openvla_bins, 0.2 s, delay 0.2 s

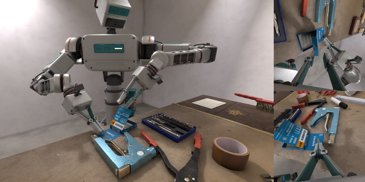R -154 157 560, 66 73 -19, -47 20 -86, 0. L -58 53 628, -63 77 -12, -64 -61 -47, 30. Camera 306, 0 -97 -24

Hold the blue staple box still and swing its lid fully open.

128 128 128 128 128 128 0 115 125 112 128 128 128 54
